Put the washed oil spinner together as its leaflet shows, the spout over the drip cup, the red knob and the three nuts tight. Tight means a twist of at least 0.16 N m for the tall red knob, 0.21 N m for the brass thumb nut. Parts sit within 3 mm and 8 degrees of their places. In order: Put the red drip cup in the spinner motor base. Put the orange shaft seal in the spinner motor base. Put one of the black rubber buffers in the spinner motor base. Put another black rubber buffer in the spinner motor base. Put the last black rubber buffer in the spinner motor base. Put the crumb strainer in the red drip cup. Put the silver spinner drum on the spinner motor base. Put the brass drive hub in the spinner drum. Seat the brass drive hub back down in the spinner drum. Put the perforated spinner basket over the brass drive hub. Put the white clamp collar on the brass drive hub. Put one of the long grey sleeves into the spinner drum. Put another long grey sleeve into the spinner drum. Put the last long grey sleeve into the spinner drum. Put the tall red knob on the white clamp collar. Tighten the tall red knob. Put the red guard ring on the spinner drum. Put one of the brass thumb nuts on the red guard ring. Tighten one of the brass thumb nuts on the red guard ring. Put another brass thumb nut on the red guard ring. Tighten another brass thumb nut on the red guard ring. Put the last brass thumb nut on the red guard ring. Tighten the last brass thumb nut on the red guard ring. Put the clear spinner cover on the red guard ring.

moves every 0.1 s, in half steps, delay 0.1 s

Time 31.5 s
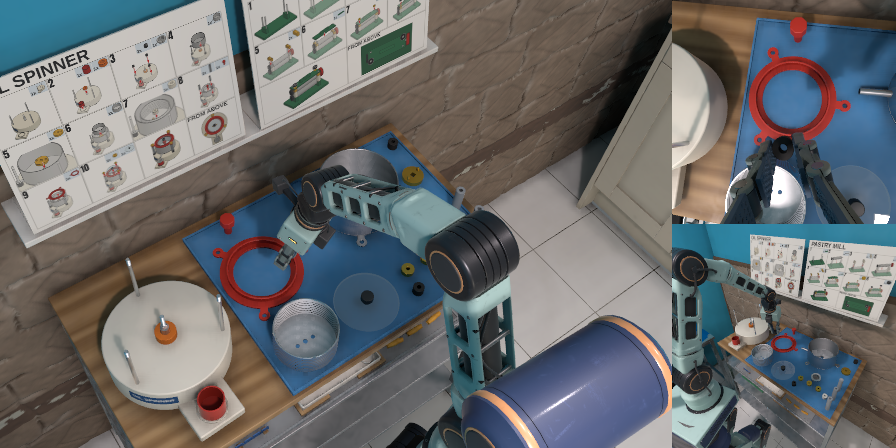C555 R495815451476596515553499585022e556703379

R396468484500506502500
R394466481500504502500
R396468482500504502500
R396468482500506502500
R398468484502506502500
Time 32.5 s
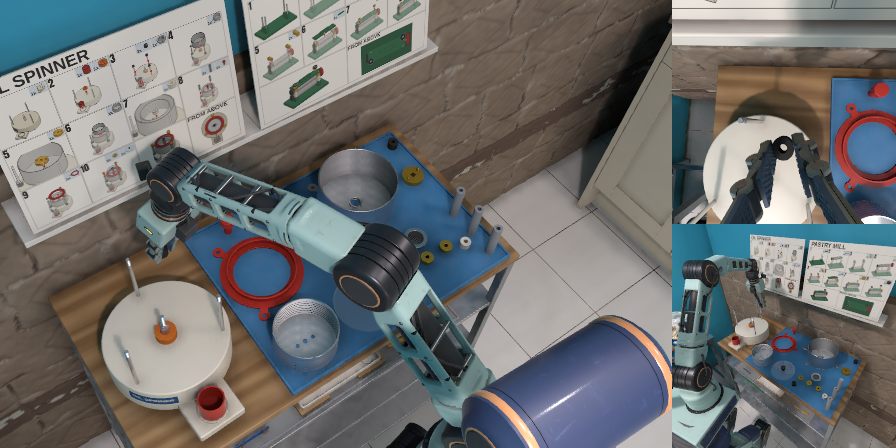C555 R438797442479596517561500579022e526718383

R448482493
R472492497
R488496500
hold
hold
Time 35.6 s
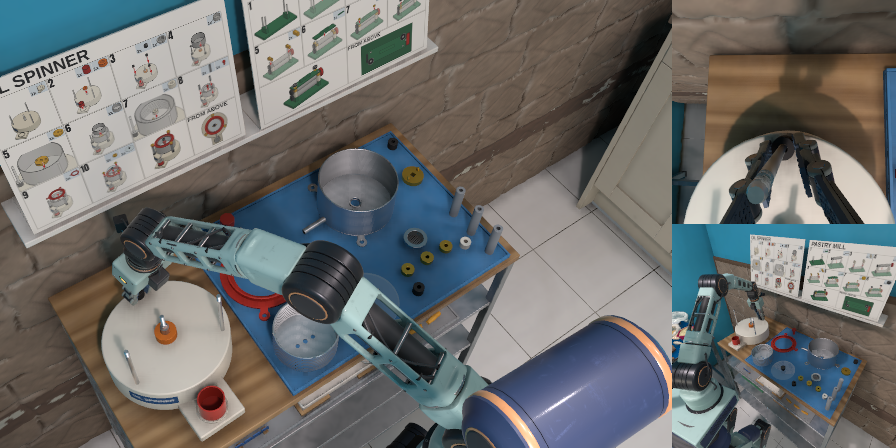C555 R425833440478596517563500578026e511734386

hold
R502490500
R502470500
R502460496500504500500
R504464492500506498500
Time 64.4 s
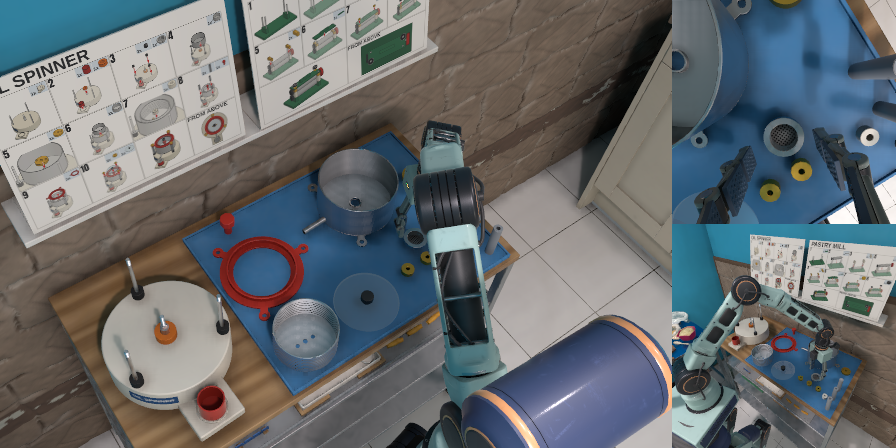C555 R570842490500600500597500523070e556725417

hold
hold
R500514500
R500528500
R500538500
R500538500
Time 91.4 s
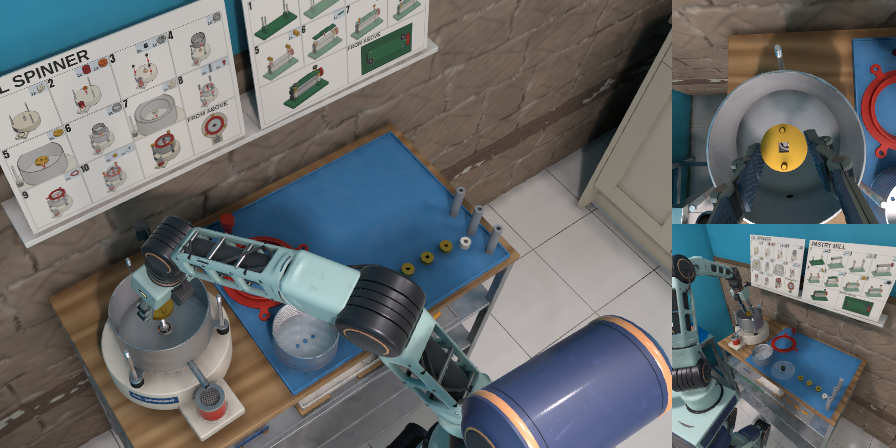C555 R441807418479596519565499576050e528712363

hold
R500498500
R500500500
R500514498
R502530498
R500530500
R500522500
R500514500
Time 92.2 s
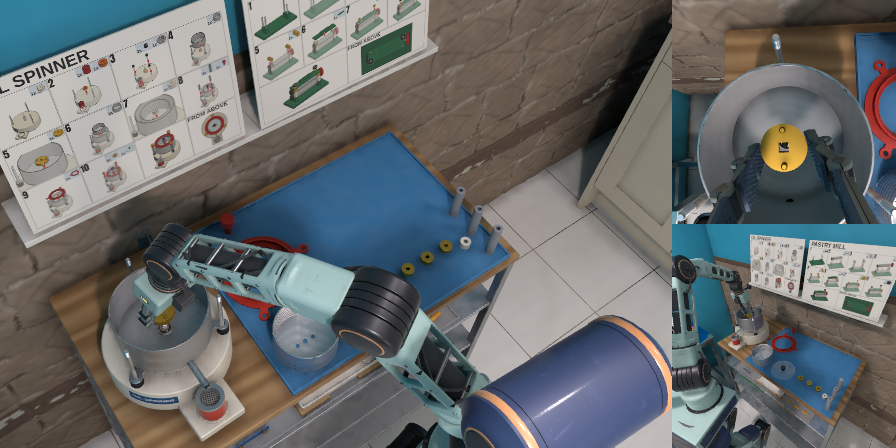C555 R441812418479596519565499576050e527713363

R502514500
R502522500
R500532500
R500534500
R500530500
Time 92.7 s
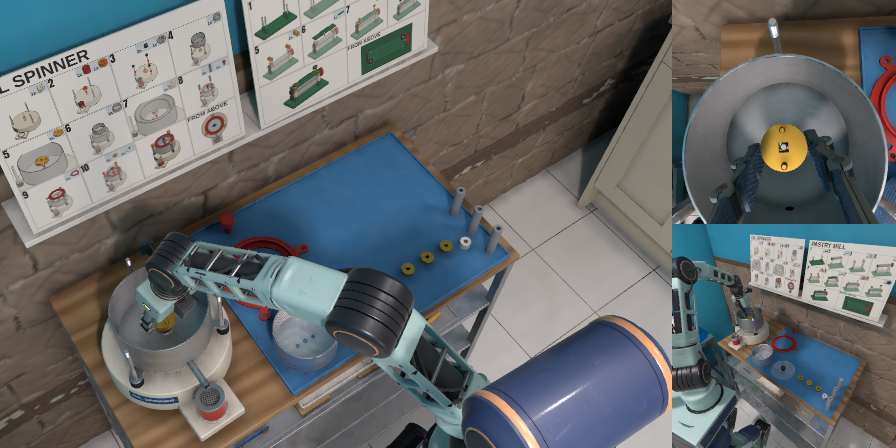C555 R441818418479596519566499576050e525715364

R502522500
R500516500
R500512498
R500512498498500500500
R500508498
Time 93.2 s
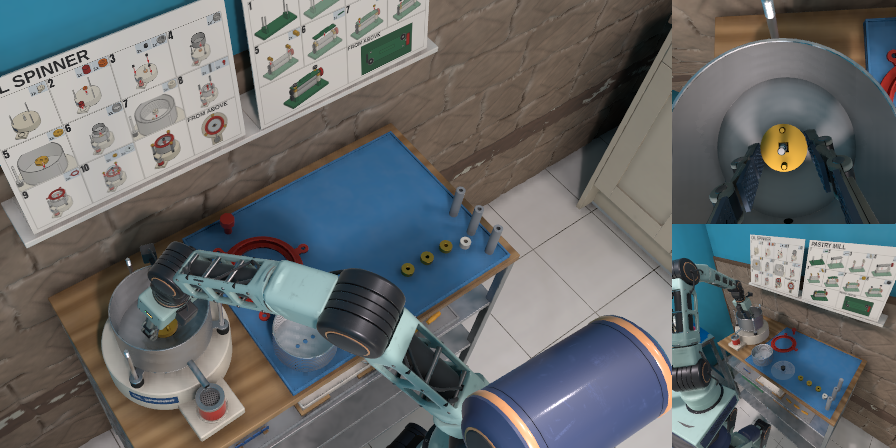C555 R441824418479596519566499576050e522716365

hold
hold
R500502500500500500511
hold
hold
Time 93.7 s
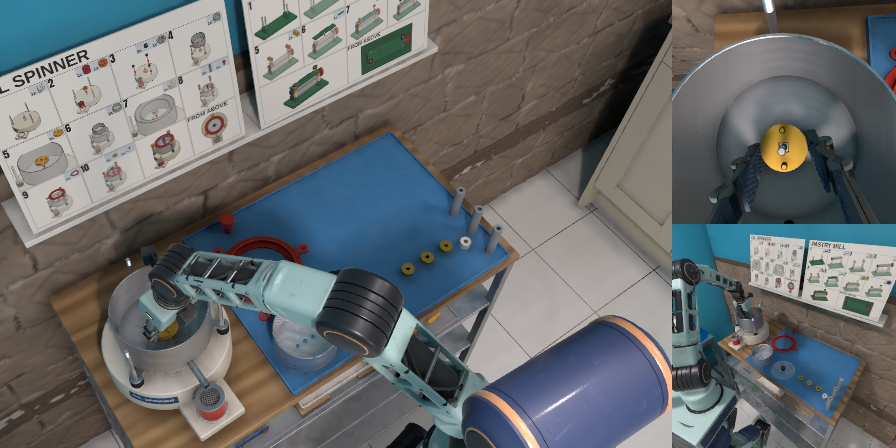C555 R441825418479596518566500576053e522717365

hold
R502484500
R502458498500502500500
R506430490500504500500
R512408480498508498500
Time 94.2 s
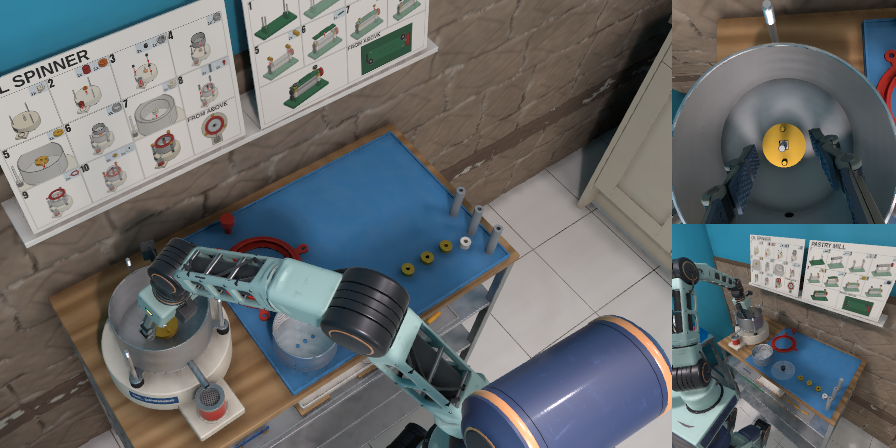C555 R442819418479596519566500575061e524715364

R523400475498512496500
R535398473498514496500
R554424481496520496500
R582458494494526494500
R598496504492530494500
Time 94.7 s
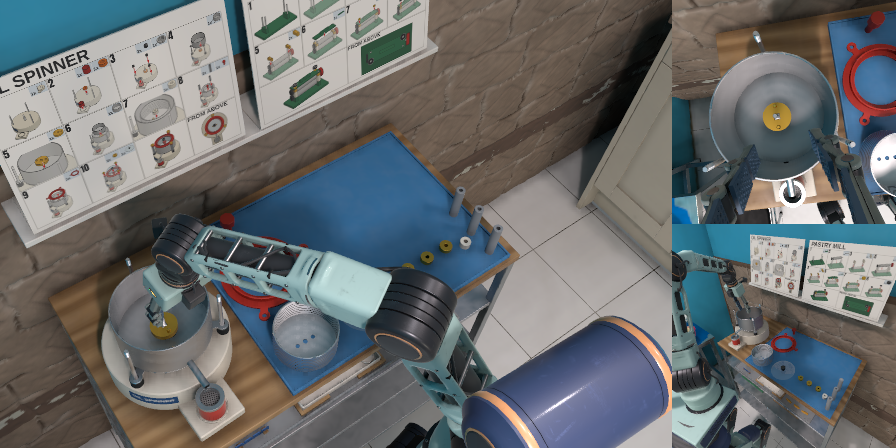C555 R452796412484597518576501565061e537707359

R604524516492530494500
R600542520492528494460
R597548522492526494460
R602548520492528494460
R600548520492528496464
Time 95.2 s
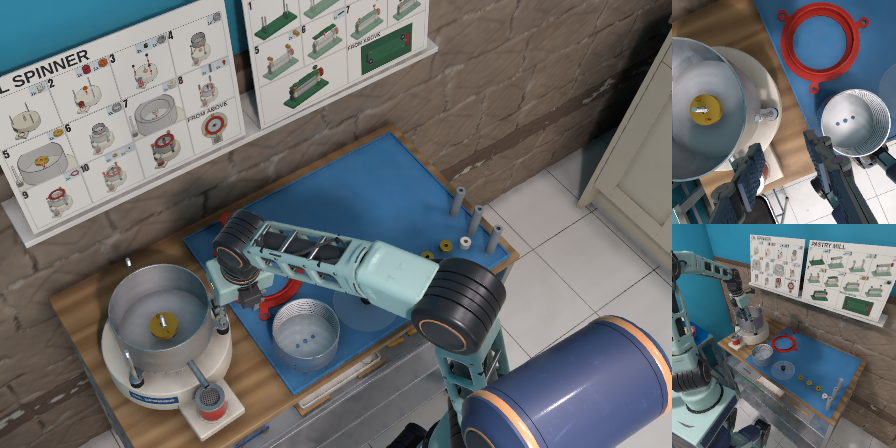C555 R479804416492599514590501543043e550702360

R598548520494526496500
R599548522494526496500
R598546520492526496500
R598546520492528498500
R596550520492530498500
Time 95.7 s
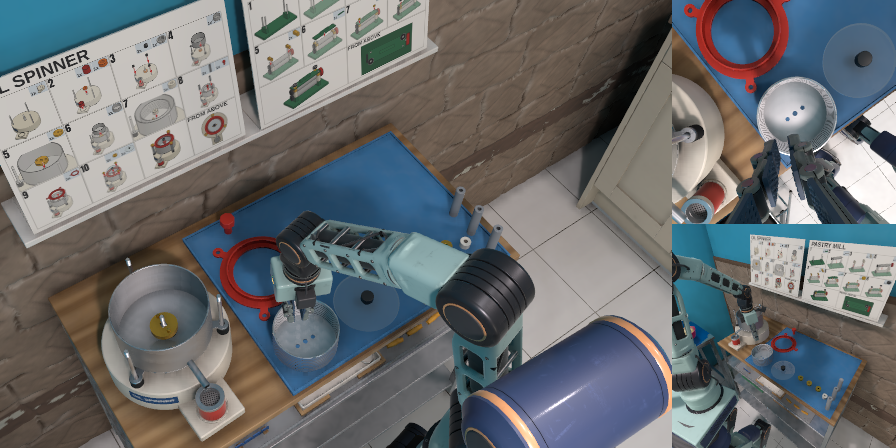C555 R506818421498600509598501519013e558700362

R588552518490532498500
R570552514490530498500e472506515
R544544509492526498500
R520530504496520498500
hold
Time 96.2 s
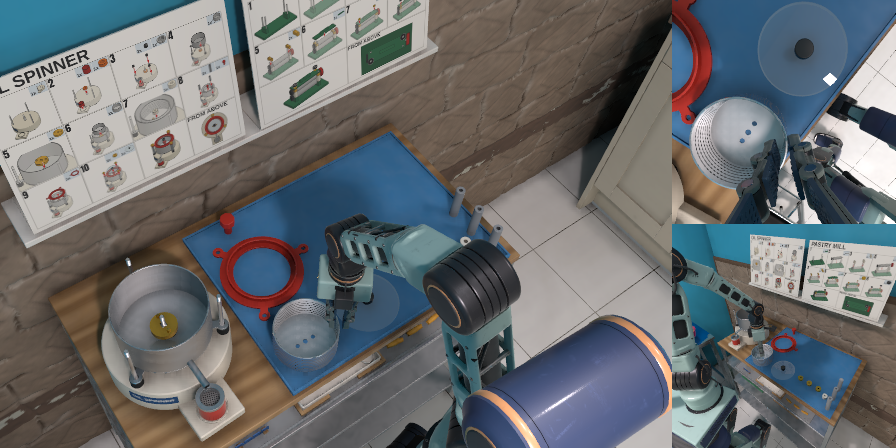C555 R524830424499600501600501492013e555701366

hold
hold
hold
R498512500
R498526498500500502500
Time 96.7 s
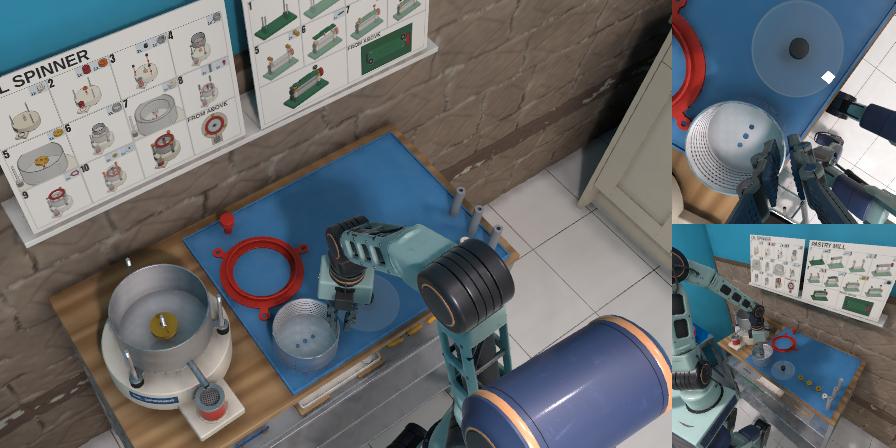C555 R524831425500600501599500490013e553701367

R500542500
R502546500
R500544500
R500532500
R500516500
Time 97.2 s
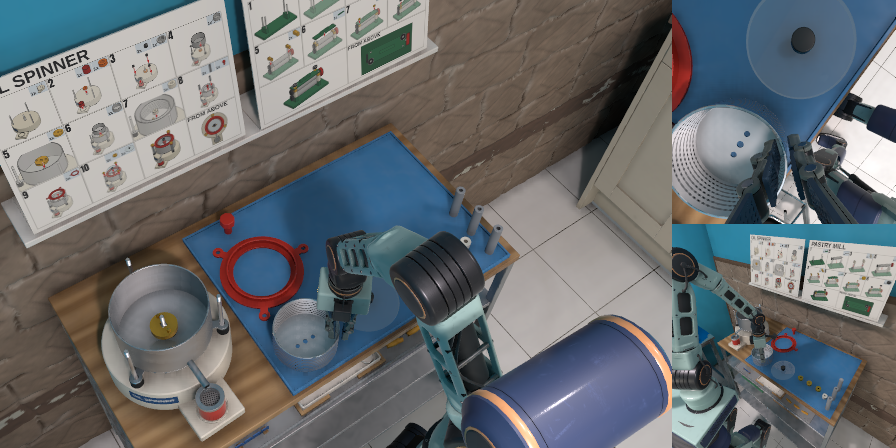C555 R524842425499600501599501490013e545705371

R500504500
hold
R500500500500500500487
hold
hold
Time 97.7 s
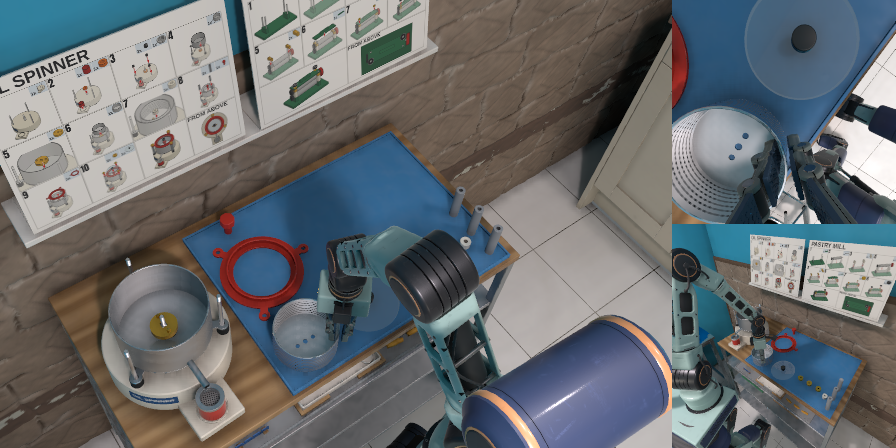C555 R524844424499600501599501490008e544705372

hold
hold
hold
R500490500
R500472500
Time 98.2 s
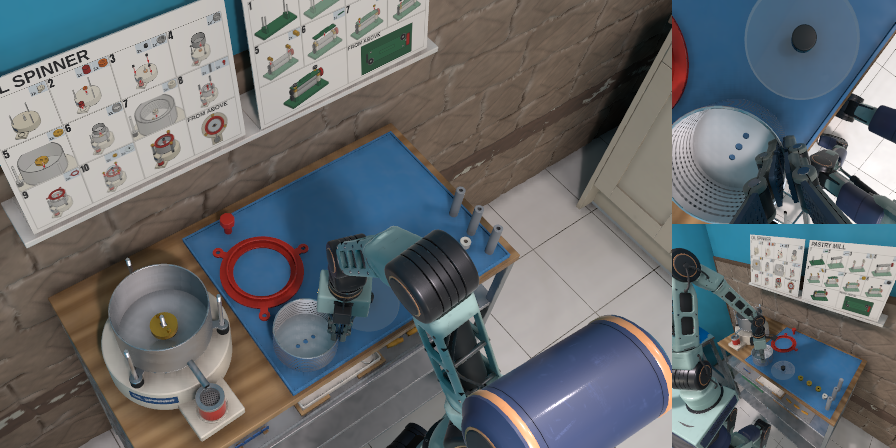C555 R524843424499600501599501490003e544705372

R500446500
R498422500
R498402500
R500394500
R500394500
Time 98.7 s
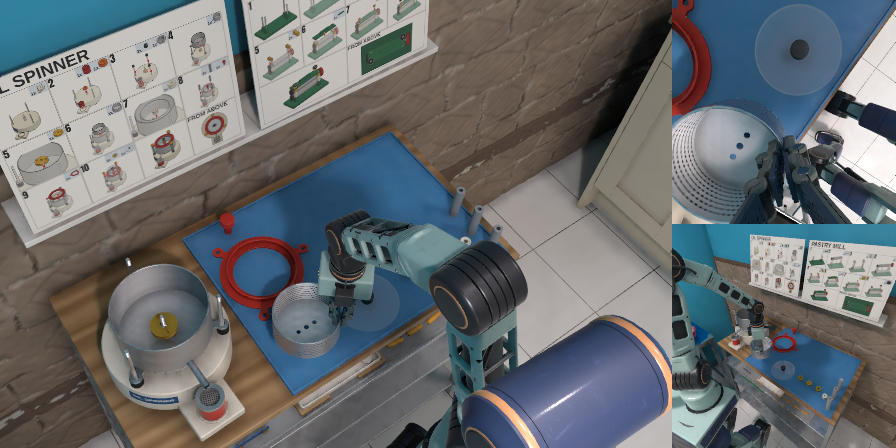C555 R524824424499600501599501490003e557700366

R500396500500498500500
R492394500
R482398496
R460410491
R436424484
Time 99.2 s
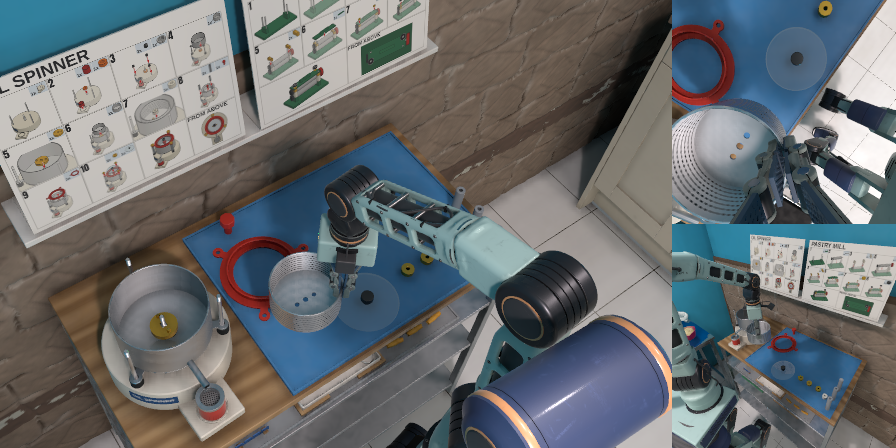C555 R522796424499600501600501491002e576698361

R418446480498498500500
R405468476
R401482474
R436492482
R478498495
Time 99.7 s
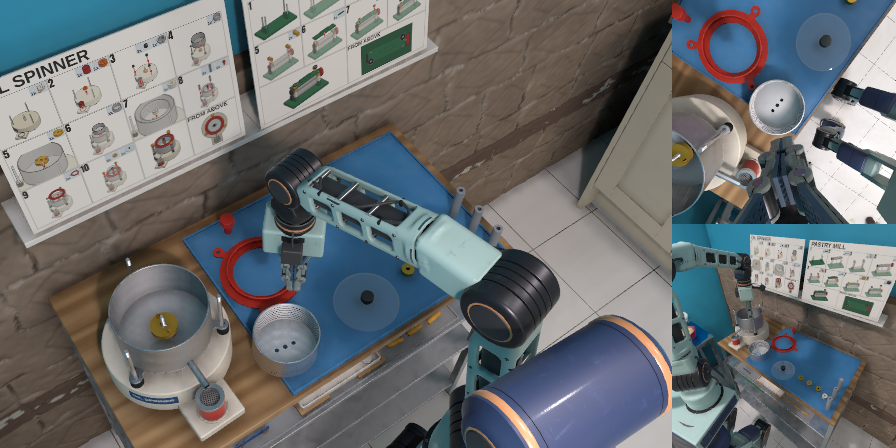C555 R499785418500600500600500492000e565698361

hold
hold
R476508497500500500540
R452516495500500500540
R424526494500498500540
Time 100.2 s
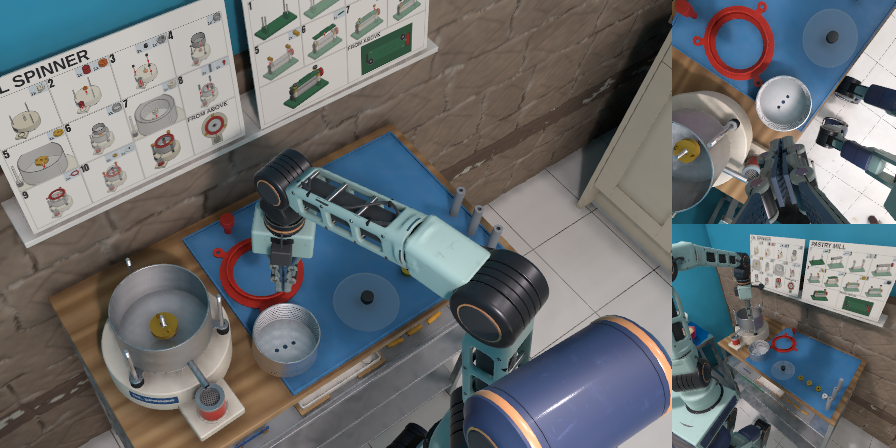C555 R495786418499600500600501491005e562699361

R408530492500498500540
R400534492500498500540
R398536492500498502531
R400534492
R402534492
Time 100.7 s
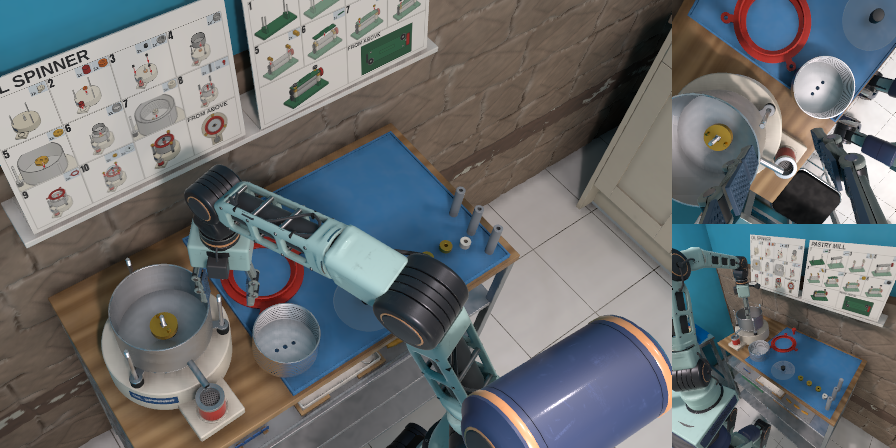C555 R470794416500600500600500493068e540706363

R402538494500498502500
R404546498
R414556506
R430564514
R454556519
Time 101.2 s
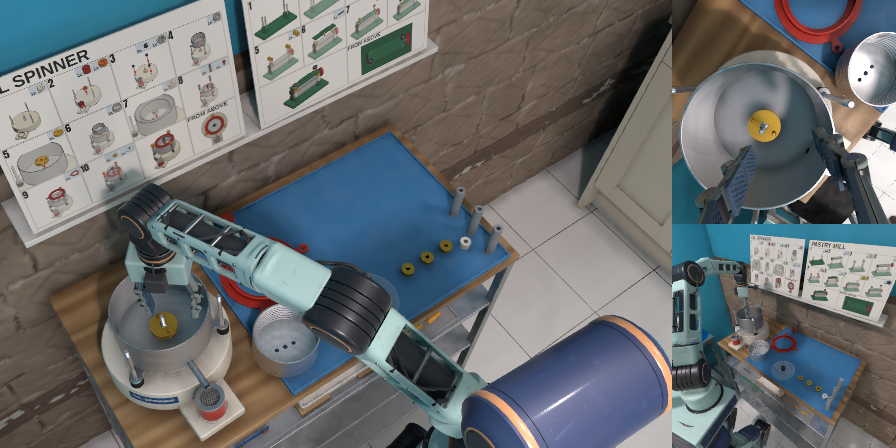C555 R445807416501600499600499494068e518720368

R474542515
R490520510502498504500
hold
hold
hold
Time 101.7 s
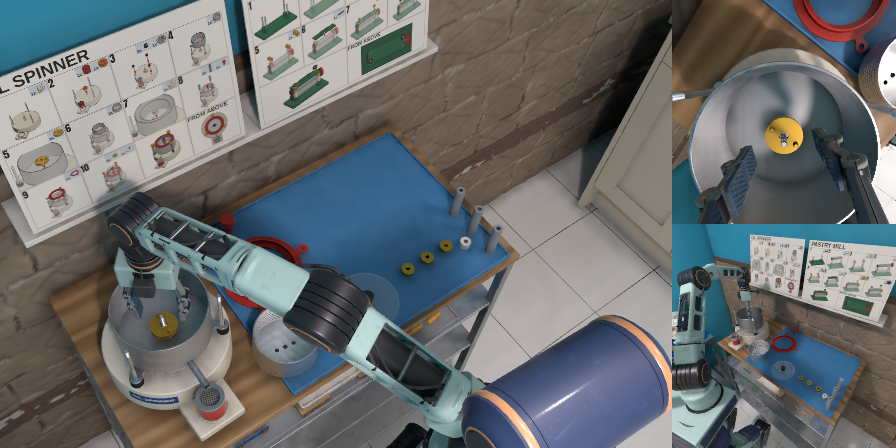C555 R440814419499600500600501495068e512727371

hold
R500518500
R500534498
R500544498
R500544500
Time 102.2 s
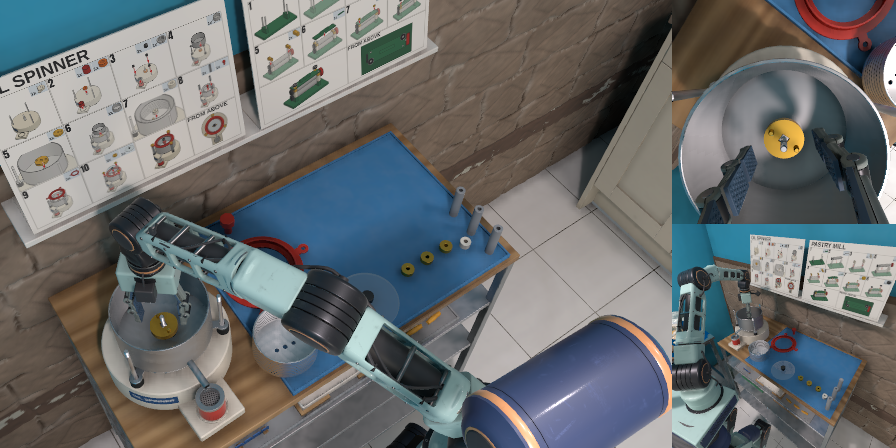C555 R440819419499600500600501495068e512727371

R500536500
R500524500500502500460
R500512500500500500460
R500504500500500500460
R500500500500500500460
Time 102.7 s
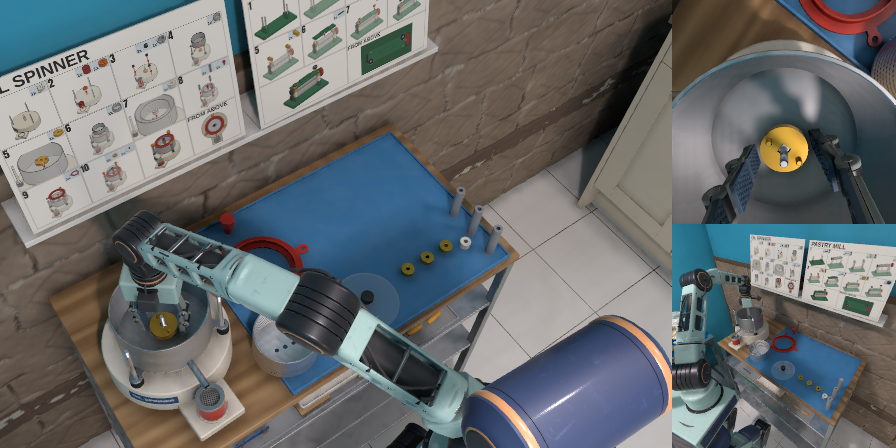C555 R440826419499600500600501495055e510729371

R500498500500500500460
R500498500500500500490
R500498500500500500490
R500488500500500500490
R500476500
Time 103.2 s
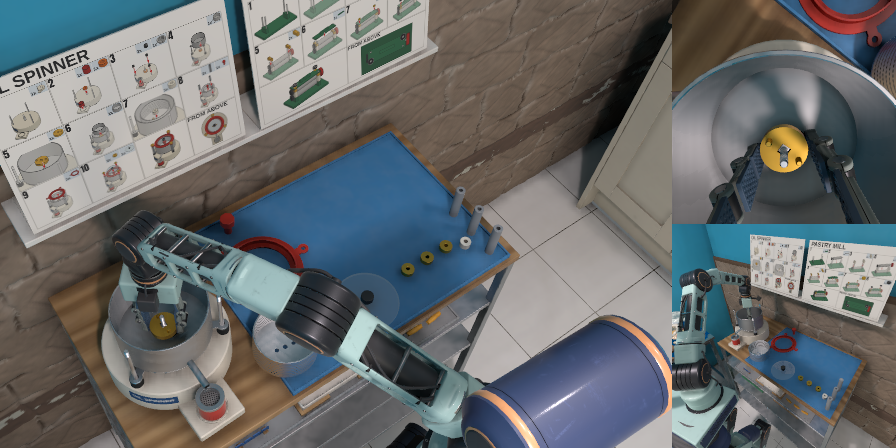C555 R440826419499600500600501495051e510729371

R500462500
R500456500500498500500
R500454500500492500500
R500460500500484500500
R500476500500474500500
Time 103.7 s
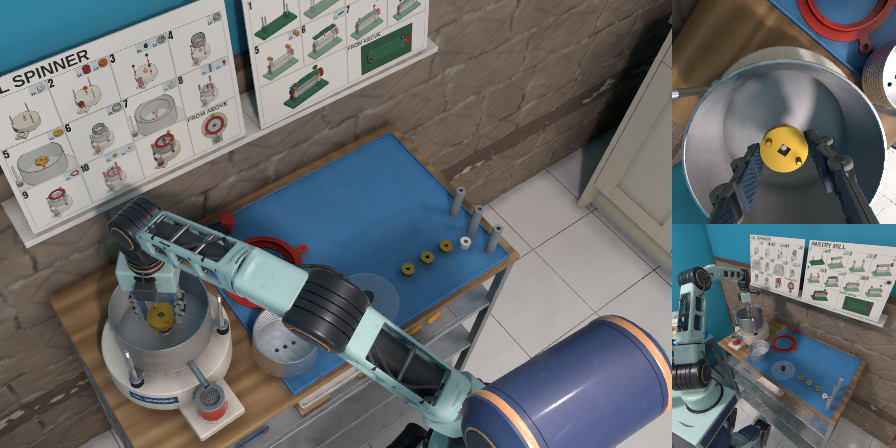C555 R440815419499600500600501499051e512727371

R500490500500468500500
R500494500500466500500
R500494500500464500500
R500494500500454500500e502500504
R500494500498442500500
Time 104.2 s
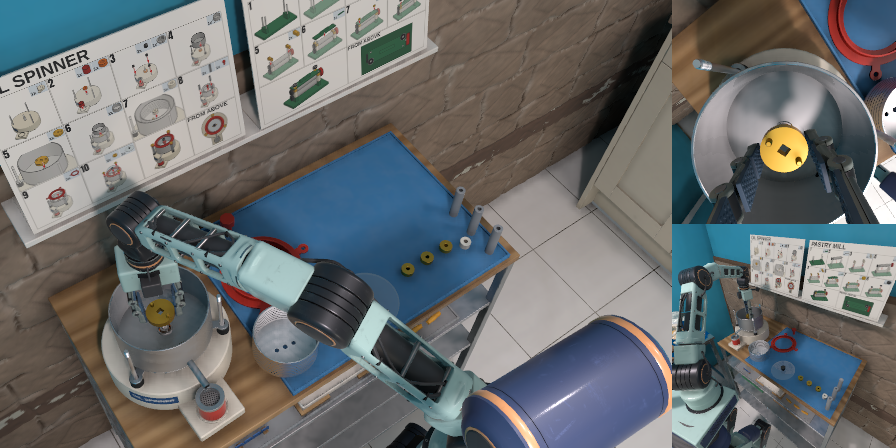C555 R440813419499600500595501531051e513726372

R500492500500432500500
R500490502500424500500
R500492500500420500500
R500492500500420500500
R500492498500422500500
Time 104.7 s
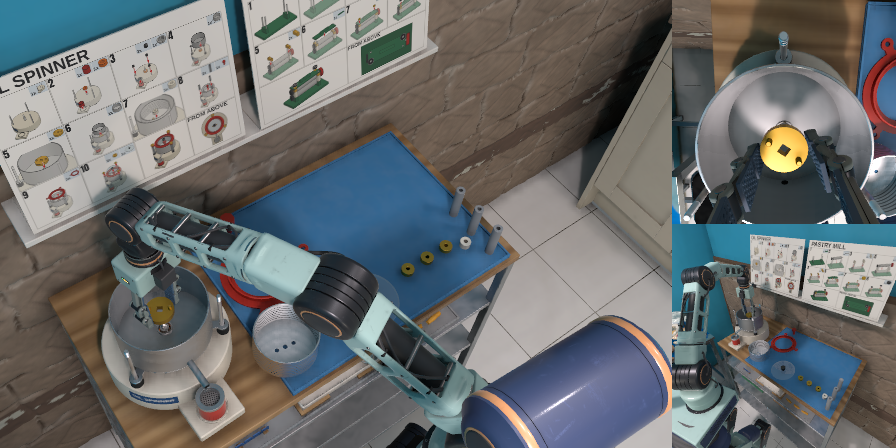C555 R440811419499600500555500584051e515725375

R500492500500428500500
R500494500498448500500
R500496500498472500500
R500498500500486500500
hold
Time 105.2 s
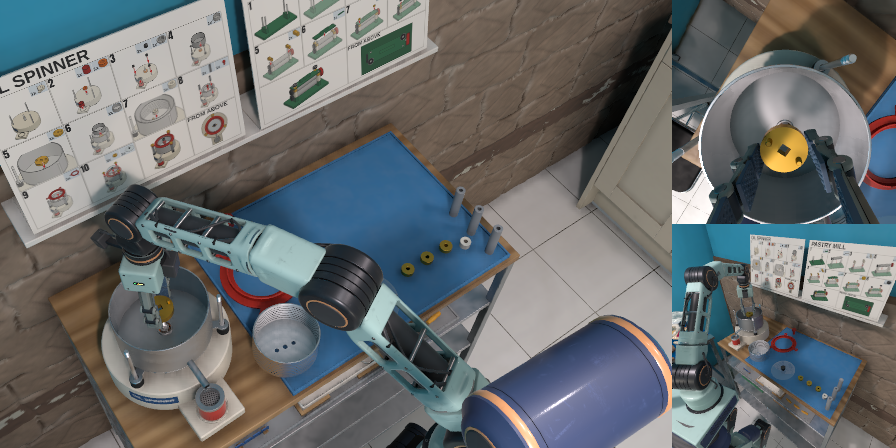C555 R440810419499600499510501600051e517724379

hold
R502512500
R502524500
R502526500500498500500
R500518500
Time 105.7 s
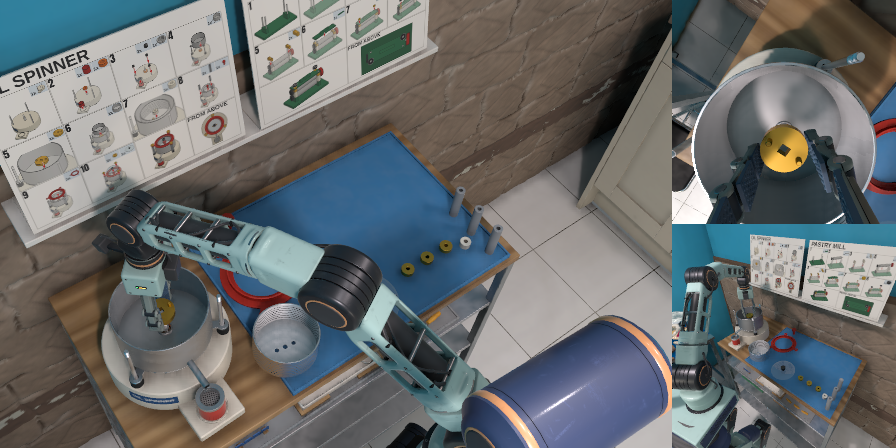C555 R440813419499600500509500600051e517725379

R500520500
R500526500
R500534500
R500534500
R500528500
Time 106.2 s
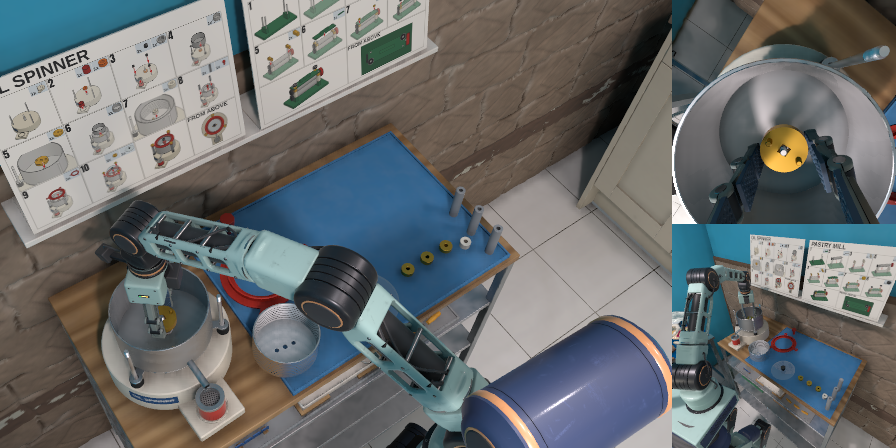C555 R440821419499600500508500600051e515726379

R500518500
R500514500
R500514500
R500510500
hold
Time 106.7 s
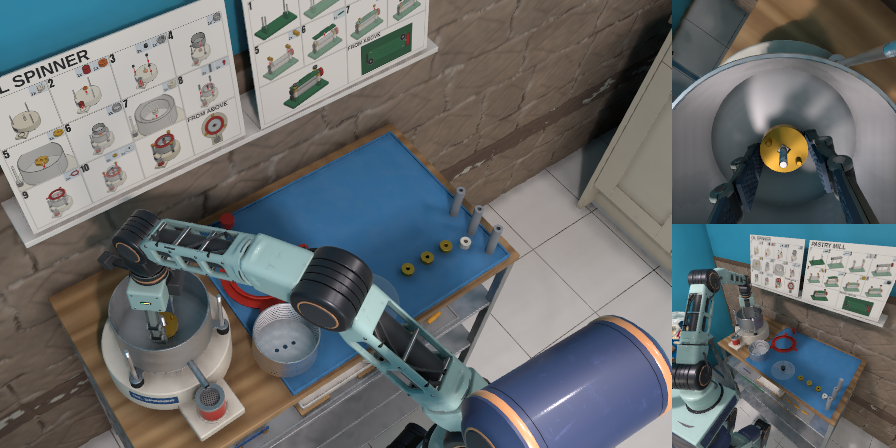C555 R440826419499600500508500600051e514728380

hold
R500502500500500500510
hold
hold
hold
R502486498
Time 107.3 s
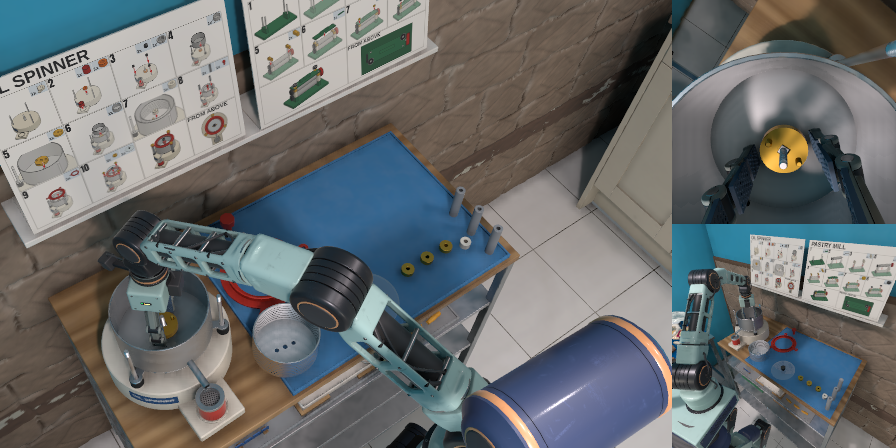C555 R440826419499600500508500600061e514728380

R502462496500502500500
R506434492500504500500
R512416484500508500500
R519404476500512500500e531460471
R527402475500516500500
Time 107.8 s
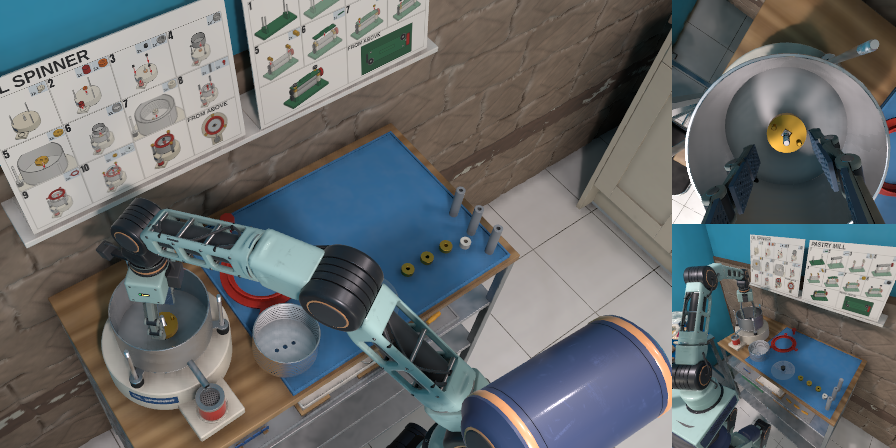C555 R442814417499600500511500599061e518723378

R545418479500522498500
R570438492500530498500
R586468504500534500500
R596498516498538500500
R595522524498536498500
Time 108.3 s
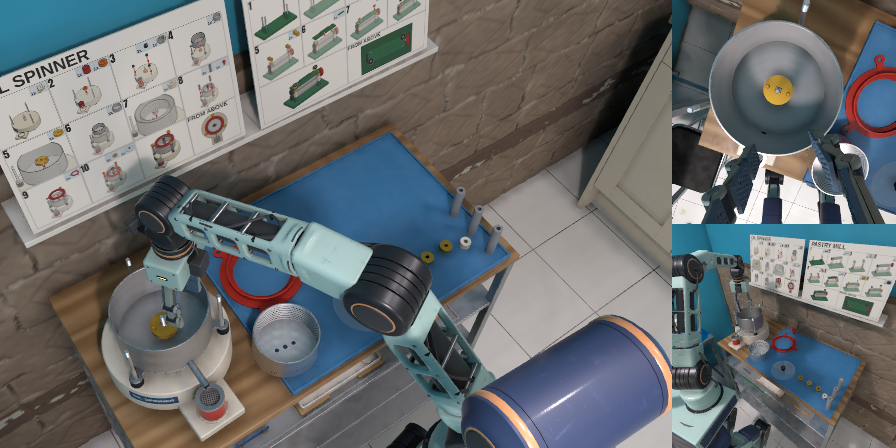C555 R454795413499600501531500595061e533710370

R595530526500536498500
R595530526500536498460
R595530526500534498460
R593532526500534498460
R597532526500536498462
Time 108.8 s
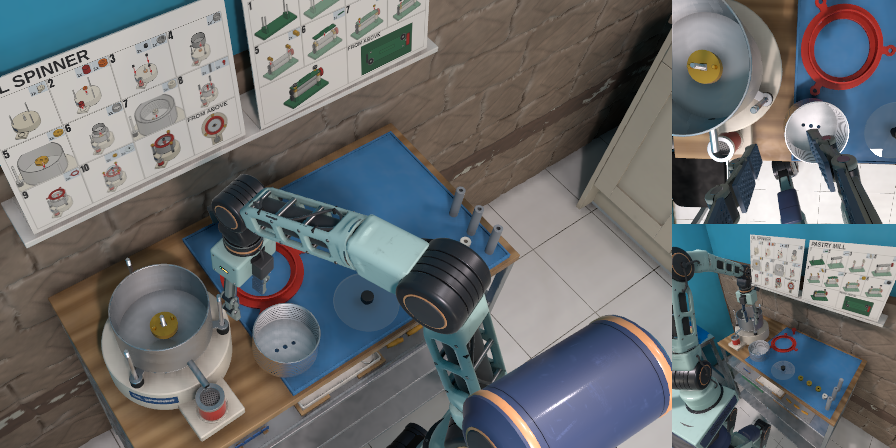C555 R483802420499600500564501577051e548703368

R593534526500536498500
R591544526500536498500
R578556522500536500500
R564572518500536500500
R546582513500530498500
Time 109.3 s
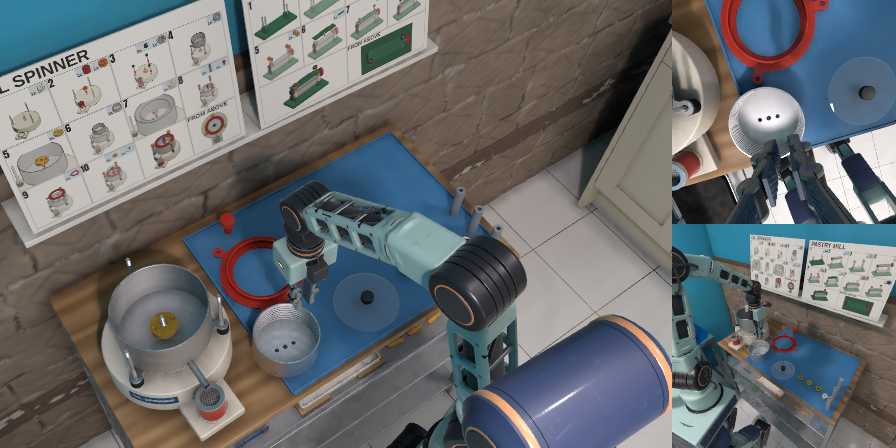C555 R507814426499600500586501551013e557700368

R526578507500524498500
R510556502500516500500
R504534500502508500500
R500516500
R498504500500500500500
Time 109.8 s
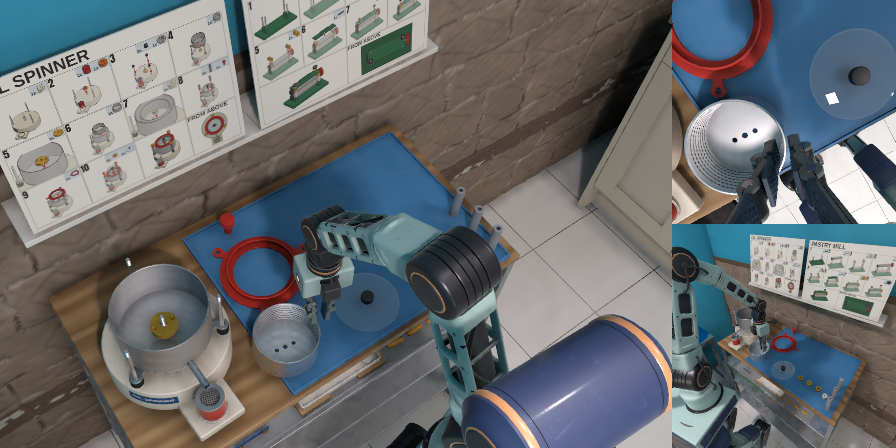C555 R514831428499600500594501533013e550703372

hold
hold
hold
R500516500498500504500
R500534500494500508500
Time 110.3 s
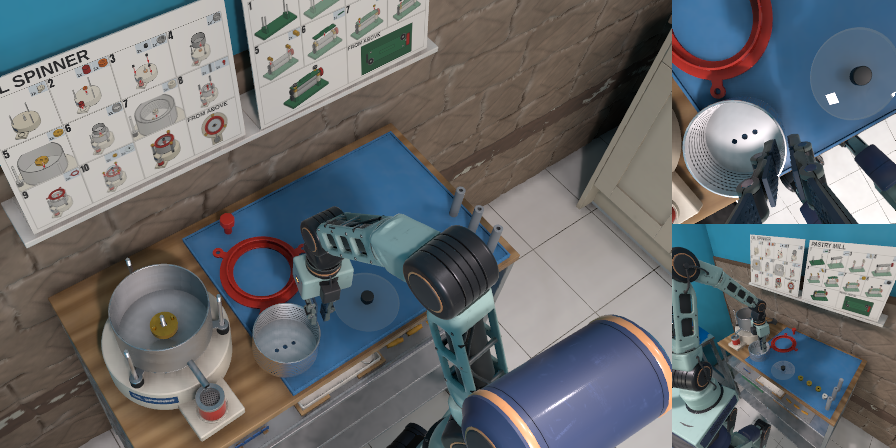C555 R514832428499600500594501533013e549703373

R502546500
R502546500
R500536498
R500524502
R502512502
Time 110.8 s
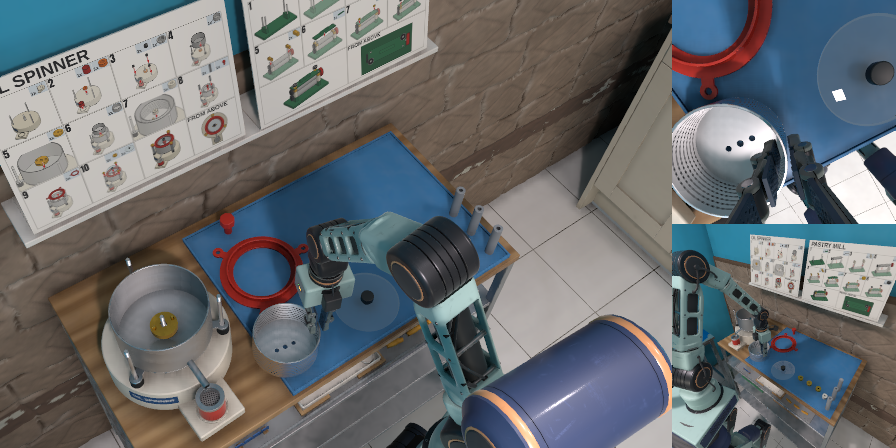C555 R514842428496600498594505533013e544707379

hold
hold
R498500500500500502487
hold
hold
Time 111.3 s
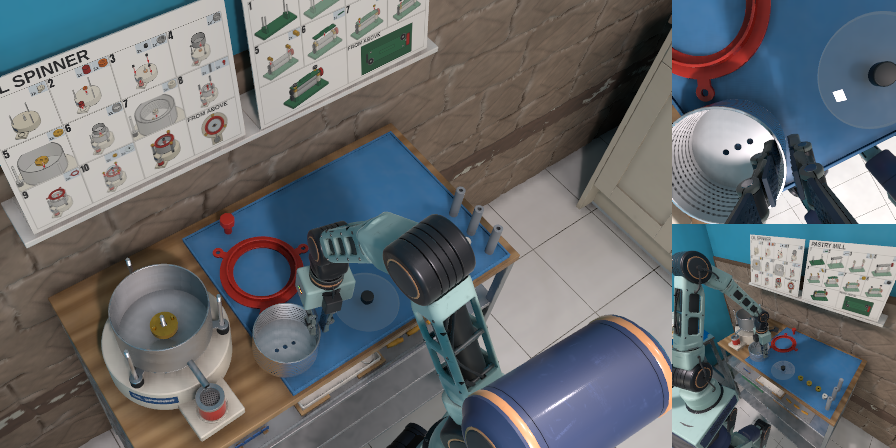C555 R514844429495600498594505533013e544707380

hold
hold
hold
R500496500
R500480500
R500458500
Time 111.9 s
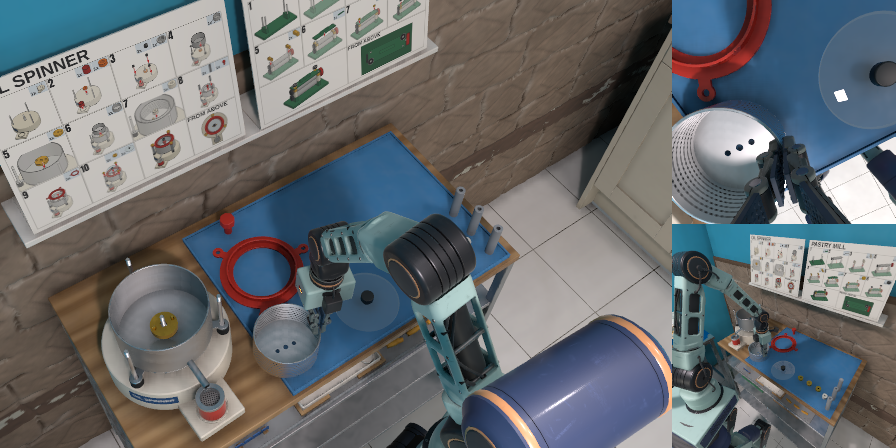C555 R514843429495600498594505533001e544707380

R500430498
R500408500500500500500
R500396500
R500394500
R498392500498498500500
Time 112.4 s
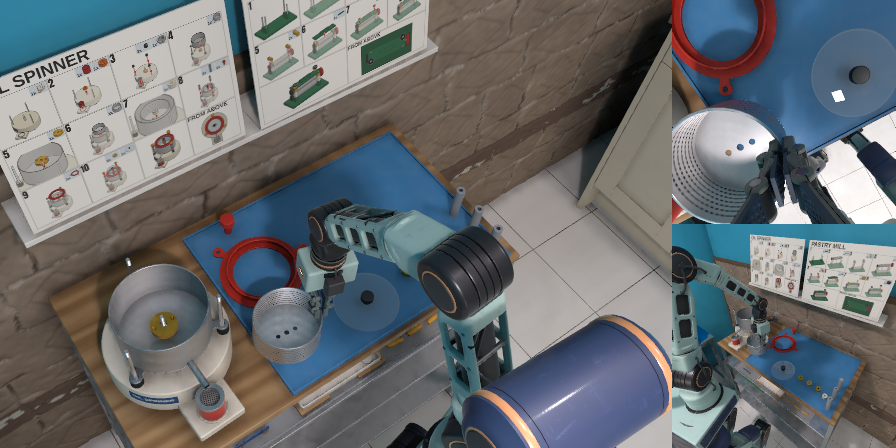C555 R514824428495600498594505533001e555701371

R496394500
R482394500500498500500
R466404497500498500500
R438422497500496500500
R414448498500494498500
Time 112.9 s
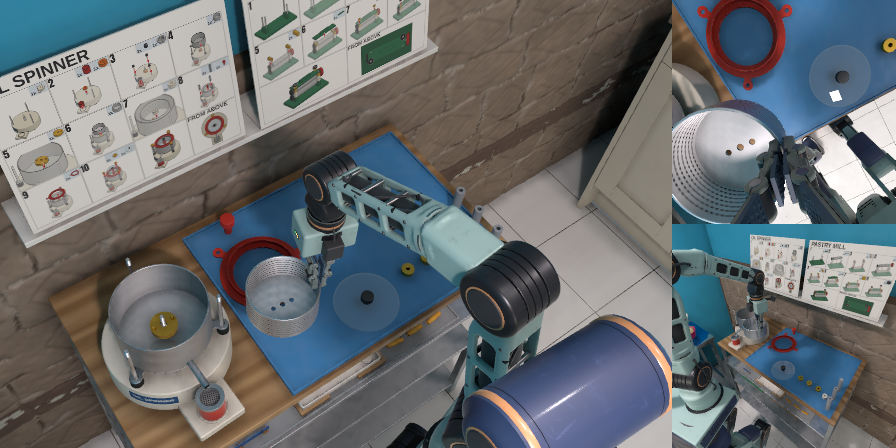C555 R511795428496600498594505535001e566698364

R398472496500494498500
R392488495502494500500
R392496495502494502500e426524514
R392496495502494502500
R392500495502494502500
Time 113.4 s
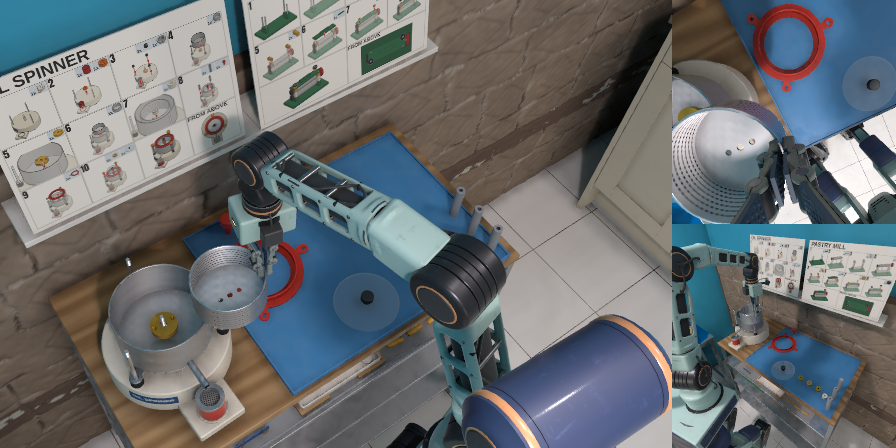C555 R485788427498600498592502540001e549703369

R394504495502494502500
R402522496500494500500
R418540496502494500500
R450548499
R480540500
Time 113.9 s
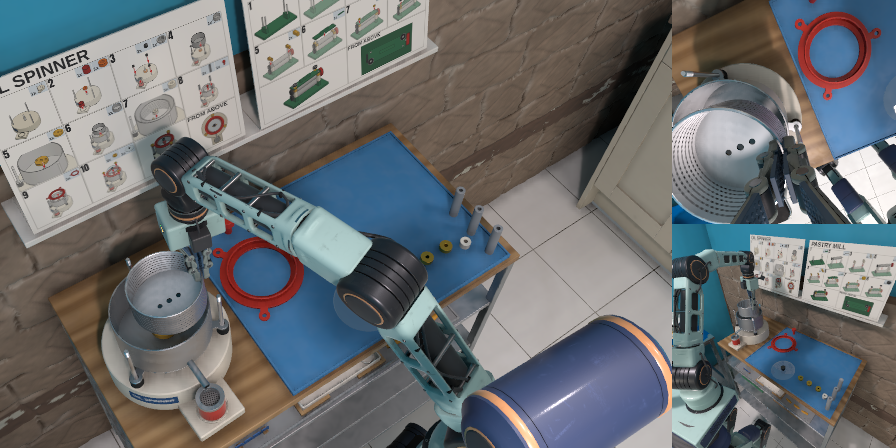C555 R458792426500600500589500545001e528714374

R496522500500498504500
R500506500
hold
hold
R502516500498502502500
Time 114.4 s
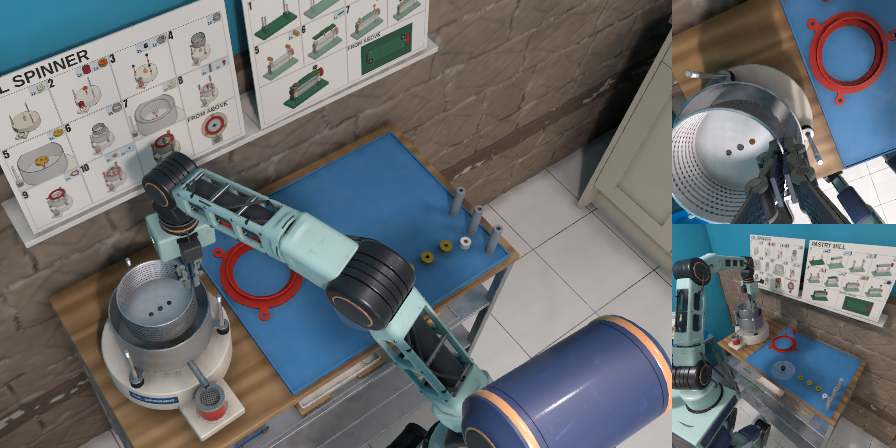C555 R455798426499600501589501547001e526716375

R500532500496504504500
R500532500
R500522500498502502500
R500514500
R500514500
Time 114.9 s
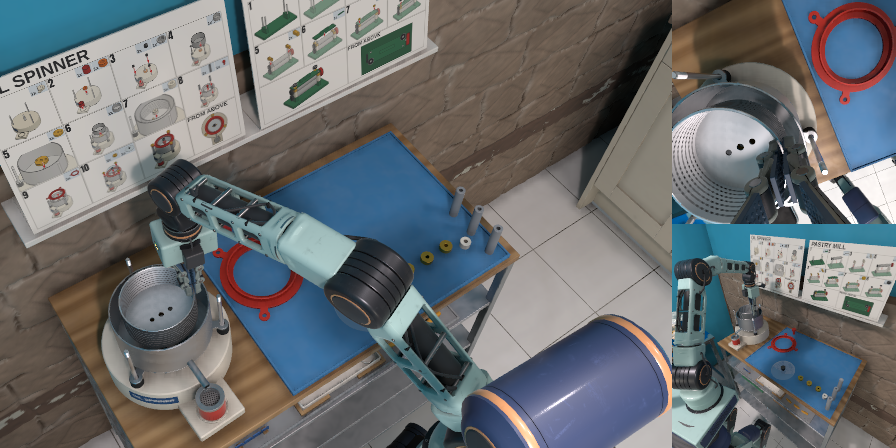C555 R455804427497600499589503545001e525716376

R500522500
R500530500
R502526500
R500518500
R500514500
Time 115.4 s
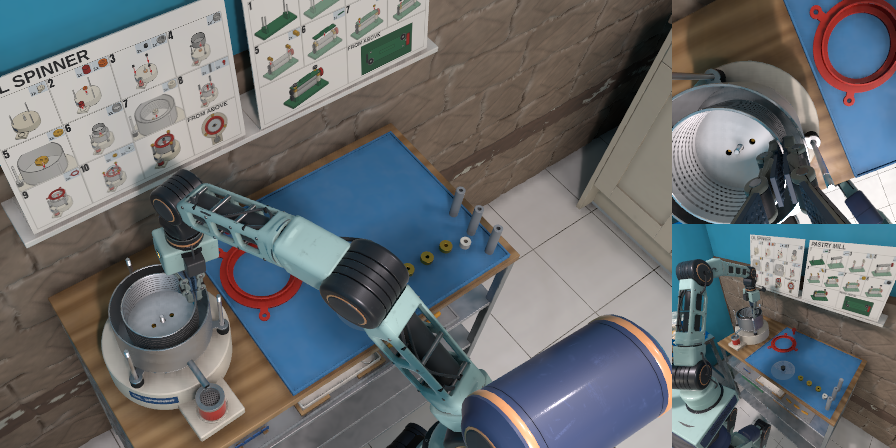C555 R455811427497600499590503544001e524717376

R500514500
hold
R500502498
hold
hold
